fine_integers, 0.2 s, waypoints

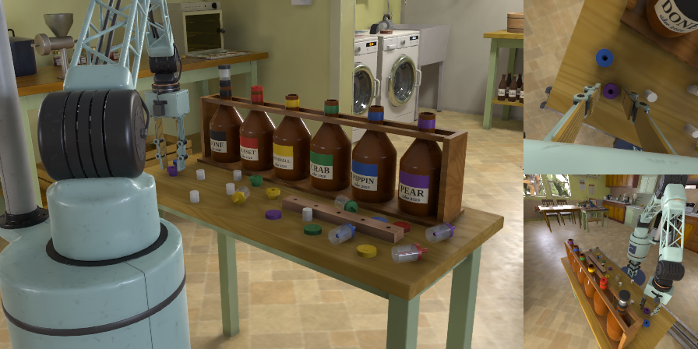R 670 671 47, 0 0 -100, 34 -94 0, 52. Camera -404 -779 586, 68 66 -32, 69 -73 -3
67020,67102,4656,30915,5411,-3,5235

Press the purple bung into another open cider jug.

67023,67097,4456,30929,5410,24,5235
